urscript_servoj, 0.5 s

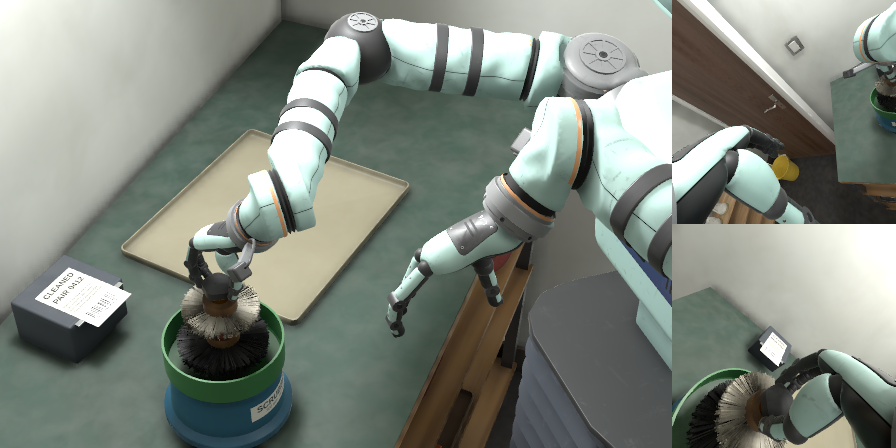R joints 92 47 -82 89 105 -122 156, 567 -186 225, 0 -1 -100, 59 -81 1, 35, tips 12 16 104, 20 63 105, 3 64 105. L joints 128 73 -82 120 127 -101 106, 407 138 445, 0 0 -100, -100 0 0, 81, tips 13 10 103, 18 -89 104, 3 -90 105. Torso joints 313. Base. Camera 720 784 1147, -23 -73 -64, -95 30 0
servoj([1.6103, 0.8138, -1.4233, 1.5478, 1.8361, -2.1296, 2.7143]) # right
rq_move(145) # right
set_thumb([0.012, 0.016, 0.104]) # right
set_index([0.020, 0.063, 0.105]) # right
set_middle([0.003, 0.064, 0.105]) # right
servoj([2.2256, 1.2693, -1.4282, 2.0895, 2.2133, -1.7549, 1.8569]) # left
rq_move(0) # left
set_thumb([0.013, 0.010, 0.103]) # left
set_index([0.018, -0.089, 0.104]) # left
set_middle([0.003, -0.090, 0.105]) # left
set_torso([0.313])
set_base([0.000, 0.000, 0.0000])

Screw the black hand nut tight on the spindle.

servoj([1.6108, 0.8147, -1.4216, 1.5424, 1.8401, -2.1289, 2.7020]) # right
rq_move(124) # right
set_thumb([0.009, 0.013, 0.104]) # right
set_index([0.021, 0.066, 0.105]) # right
set_middle([0.003, 0.069, 0.105]) # right
servoj([2.2233, 1.2672, -1.4286, 2.0862, 2.2114, -1.7539, 1.8549]) # left
set_base([0.000, 0.000, 0.0002])
